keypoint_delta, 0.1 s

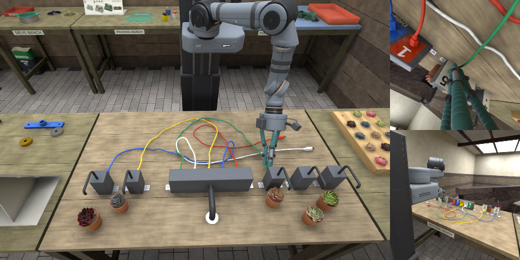R 295 666 456, -3 80 -59, 4 60 80, 11. Base. Camera 719, 0 72 69, 100 0 0

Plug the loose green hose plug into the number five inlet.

R499501486501504507501492489 B500500500
